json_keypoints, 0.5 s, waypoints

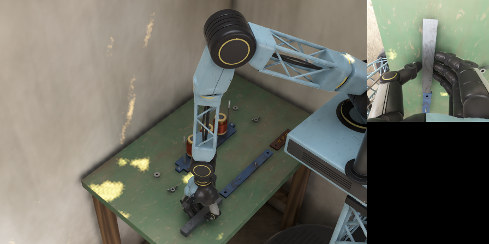R 343 411 835, 0 0 -100, 100 7 0, 28, tips 0 -26 175, 30 25 178, 0 25 178, -30 25 178. Camera -345 1143 2269, 52 -49 -70, -69 -72 -1
{"arm": {"points": [343.7, 411.4, 954.6, 319.4, 409.7, 834.6, 367.0, 412.9, 834.5], "thumb": [0.0, -26.2, 175.0], "index": [30.3, 24.8, 178.1], "middle": [0.0, 24.8, 178.3], "ring": [-30.3, 24.8, 177.8]}}

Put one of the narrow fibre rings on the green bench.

{"arm": {"points": [361.9, 335.9, 1022.8, 320.5, 333.0, 903.0, 402.3, 338.5, 902.7], "thumb": [0.0, -43.8, 176.3], "index": [30.3, 42.2, 178.2], "middle": [0.0, 41.1, 178.3], "ring": [-30.3, 42.3, 178.3]}}
